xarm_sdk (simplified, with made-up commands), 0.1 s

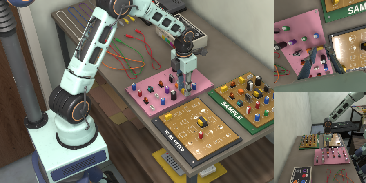R 519 96 31, 0 0 -100, 8 -100 0, 35. Camera -176 -1094 1312, 28 68 -68, 89 -44 -7
arm.set_servo_cartesian([519.0, 96.4, 30.5, 179.8, 0.1, 4.6])
arm.set_gripper_position(214)

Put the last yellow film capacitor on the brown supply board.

arm.set_servo_cartesian([519.6, 96.0, 28.1, 179.9, 0.0, 4.7])
